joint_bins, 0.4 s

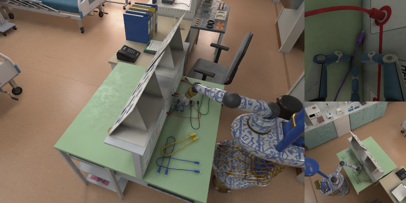R joints 147 -61 120 99 103 61 -43, 666 9 22, 50 29 -82, 80 -52 30, 26, tips 0 -21 133, 18 10 132, -18 11 133. Torso joints 468. Base. Camera 532 962 1185, 21 -62 -75, -95 -32 0

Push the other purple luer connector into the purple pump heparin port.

132 122 125 122 129 136 122 46 128 128 128 128 128 128 128 128 128 128 128 128 128
